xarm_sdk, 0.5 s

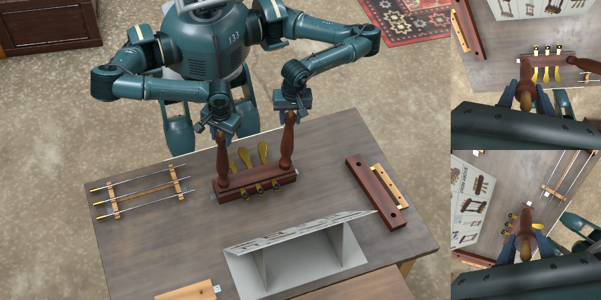R 386 -68 317, 0 0 -100, -76 -65 0, 38. L 385 152 317, 0 0 -100, -28 -96 0, 37. Base. Camera 1405 -355 1750, -56 16 -82, 31 95 -2
right.set_servo_cartesian([385.5, -67.6, 317.0, -179.9, 0.1, -49.7])
right.set_gripper_position(292)
left.set_servo_cartesian([384.9, 152.3, 316.6, 180.0, -0.3, -16.4])
left.set_gripper_position(288)
base.move(0.0, 0.0, 0.0)

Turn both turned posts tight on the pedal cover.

right.set_servo_cartesian([385.7, -67.7, 317.0, -180.0, 0.1, -52.3])
right.set_gripper_position(445)
left.set_servo_cartesian([384.4, 153.3, 316.6, 179.9, -0.4, -19.0])
left.set_gripper_position(451)
